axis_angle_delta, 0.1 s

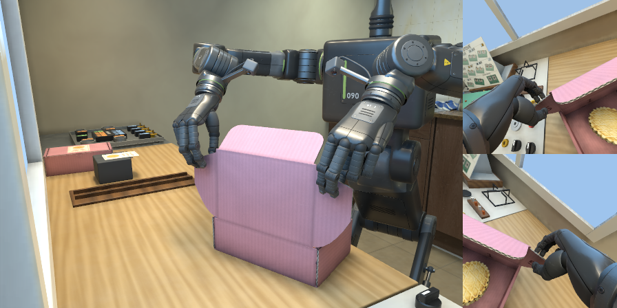R 609 -126 1030, 4 21 -98, 100 1 4, 19, tips 15 31 123, 23 65 125, 6 64 125, -10 40 66, -21 39 59. L 603 146 1030, 5 -21 -98, -100 -2 -4, 19, tips 15 -31 124, 24 -65 125, 6 -64 125, -10 -40 65, -21 -39 59. Base. Camera 1127 376 1223, -74 -62 -24, -64 77 -3

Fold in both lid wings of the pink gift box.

right position: 0.0 0.1 0.0; rotation: -0.59 -0.81 0.02 0.4; gripper: 1.5; thumb: 0.0 0.1 0.1; index: 0.1 -0.3 0.0; middle: 0.0 -0.3 0.1; ring: 0.0 0.0 0.0; little: -0.1 0.0 0.0
left position: 0.0 0.0 0.0; rotation: -0.17 0.98 -0.13 0.1; gripper: 1.7; thumb: 0.0 -0.1 0.1; index: 0.0 0.3 0.0; middle: 0.0 0.3 0.1; ring: 0.0 0.0 0.1; little: 0.0 0.0 0.1
base: 0.0 0.0 0.0
